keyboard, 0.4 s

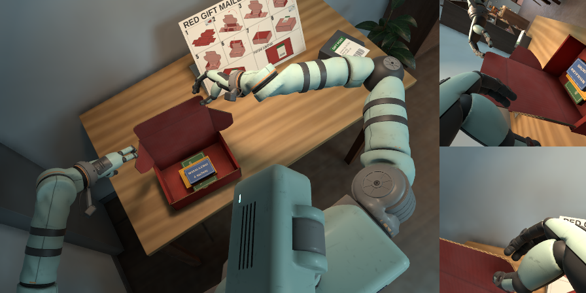R -142 732 495, -68 70 -22, -45 -17 88, 25, tips 13 21 104, 18 58 105, 4 61 105. L -351 784 330, 0 93 37, -78 24 -58, 59, tips 13 -3 105, 18 -75 105, 3 -75 105. Base. Camera 1811, -11 90 42, 99 12 0

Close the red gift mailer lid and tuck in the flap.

R> a14 f14 s4 x11 thumb 0 5 0 index 0 -5 0 middle 0 -7 1
